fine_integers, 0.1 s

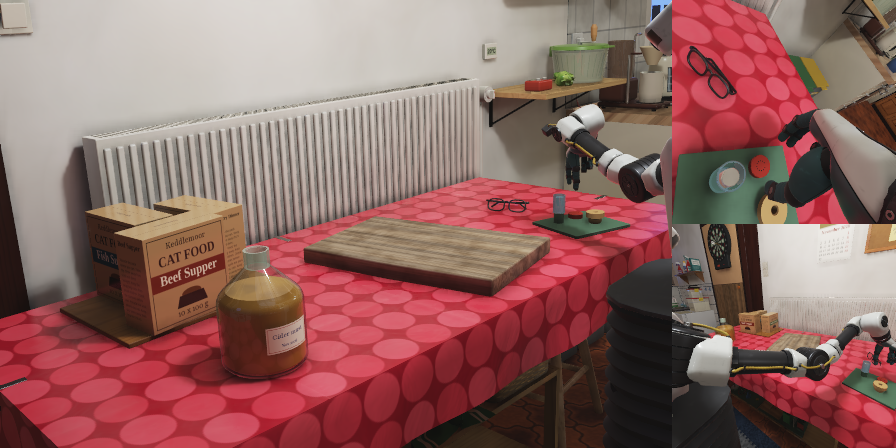R 623 -621 117, 0 0 -100, 57 -82 0, 55, tips 15 12 124, 23 82 125, 7 82 125, -10 40 66, -22 39 59. Base. Camera -362 1334 623, 68 -68 -27, -71 -70 -6
62319,-62051,11687,-29985,-9359,10,5464,1452,1222,12434,2342,8198,12535,667,8174,12528,-969,4037,6570,-2157,3926,5905,0,0,0

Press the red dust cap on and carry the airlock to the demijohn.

62070,-63241,8869,-30222,-8643,-9,5435,1457,1221,12435,2340,8216,12536,664,8179,12523,-970,4040,6585,-2114,3935,5821,-5,-12,2
